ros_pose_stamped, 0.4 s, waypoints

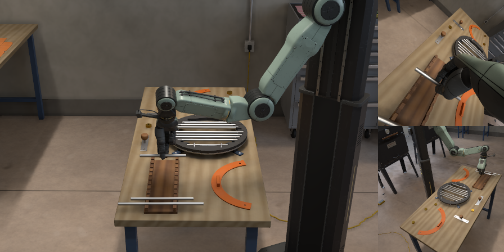R 450 -419 127, 22 17 -96, -77 -58 -28, 6, tips 20 43 148, 31 69 149, 8 68 149, -13 51 68. Base. Camera 1795 726 1140, -71 -54 -45, -60 80 0
pose: {position: {x: 0.4497, y: -0.4193, z: 0.1266}, orientation: {x: -0.886, y: 0.442, z: -0.061, w: 0.125}}
gripper: {position: 0.0061}
thumb: {thumb_x: 0.0198, thumb_y: 0.0434, thumb_z: 0.1478}
index: {index_x: 0.0305, index_y: 0.0687, index_z: 0.1491}
middle: {middle_x: 0.0078, middle_y: 0.0684, middle_z: 0.1495}
ring: {ring_x: -0.0134, ring_y: 0.0509, ring_z: 0.0680}
base: {forward: 0.0000, left: 0.0000, turn_left: 0.000}

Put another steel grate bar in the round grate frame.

pose: {position: {x: 0.3213, y: -0.4891, z: 0.1265}, orientation: {x: -0.892, y: 0.447, z: -0.028, w: 0.062}}
gripper: {position: 0.0000}
thumb: {thumb_x: 0.0222, thumb_y: 0.0647, thumb_z: 0.1399}
index: {index_x: 0.0286, index_y: 0.0588, index_z: 0.1456}
middle: {middle_x: 0.0071, middle_y: 0.0569, middle_z: 0.1441}
base: {forward: 0.0002, left: 0.0000, turn_left: 0.000}
